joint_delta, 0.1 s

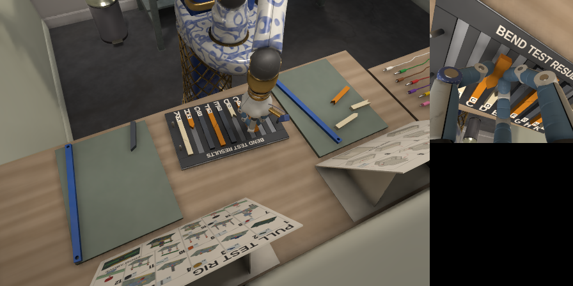R joints 0 28 -22 109 17 46 64, 474 -125 65, 0 3 -100, -10 -99 -3, 9, tips 0 -18 146, 5 8 142, -5 8 142. Torso joints 557. Base. Camera 839 -447 751, -44 23 -87, 43 90 3

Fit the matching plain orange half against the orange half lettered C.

R505514505494506497496491t500522488i484486487m516486486 B500500500
